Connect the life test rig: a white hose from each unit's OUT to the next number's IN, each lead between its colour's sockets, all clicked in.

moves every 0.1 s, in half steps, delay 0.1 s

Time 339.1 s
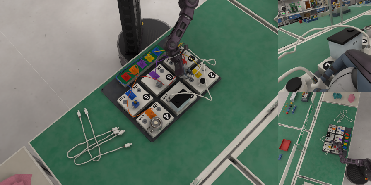C564 R551851446574564477470500405005t514526604i514549606m505538553r492536547l482535543e550807538

hold
R504504502497500492500
R507508503495502486500
R504508502495502489500
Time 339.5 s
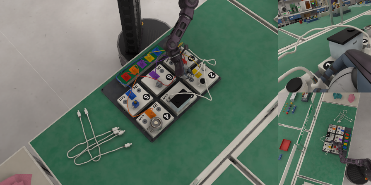C564 R552851446575562477470500405005t514526604i514549606m505538553r492536547l482535543e550807538

R501508502
R499506503
R499504503
R499506503
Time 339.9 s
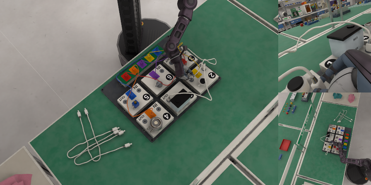C564 R552853446578558475469500405005t514526604i514549606m505538553r492536547l482535543e549809538

R499506503
R497502502
R495502503t501514496
R493500504
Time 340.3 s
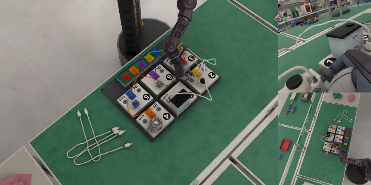C564 R552854446578558475469500405005t515526604i514549606m505538553r492536547l482535543e548809538

R493500504
R498502504
R499506503t500514496i502485494
R499506503
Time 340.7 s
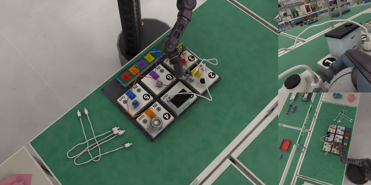C564 R551854447578558475469500405005t514526604i514549606m505538553r492536547l482535543e548810538

hold
hold
hold
hold
Rt500518494i502482492
